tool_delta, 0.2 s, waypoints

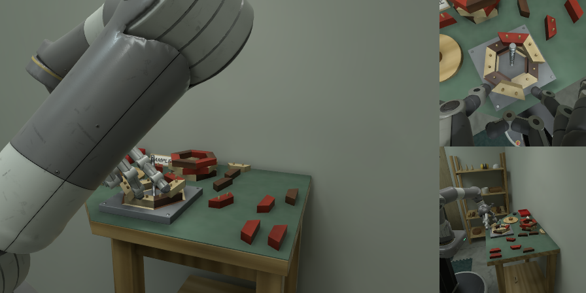R -203 271 702, 32 91 27, 65 -1 -76, 83, tips 0 -57 176, 30 126 155, 0 49 178, -30 -25 119. Camera 336, 0 25 97, 100 -1 0

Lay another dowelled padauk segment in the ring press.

R516501464501501499499t500500500i500500501m500500500r500500500
